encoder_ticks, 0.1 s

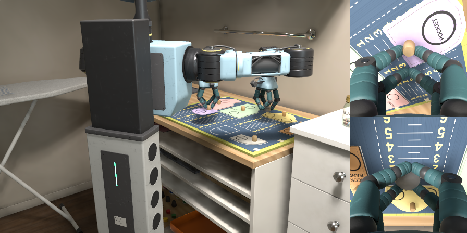R joints 91 69 -94 103 90 -87 -26, 464 -341 85, 0 0 -100, 50 87 0, 0, tips 21 -2 126, 19 10 129, -19 13 130, -19 -16 131. L joints 75 -4 -77 80 69 -102 20, 425 -96 88, 5 4 -100, -51 86 0, 11, tips 19 14 130, 19 -14 131, -19 -5 128, -19 6 128. Torso joints 596. Base. Camera -955 -603 506, 86 42 -31, 43 -90 -4
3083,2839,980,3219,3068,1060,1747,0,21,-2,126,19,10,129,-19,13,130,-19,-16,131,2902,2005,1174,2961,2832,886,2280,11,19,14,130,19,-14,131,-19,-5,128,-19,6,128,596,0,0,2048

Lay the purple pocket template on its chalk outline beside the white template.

3084,2836,980,3218,3067,1059,1749,0,18,11,118,19,-23,105,-19,-23,104,-19,23,105,2901,2008,1174,2962,2833,886,2279,0,19,1,124,19,9,120,-19,7,121,-19,-7,121,596,-24,-42,2050
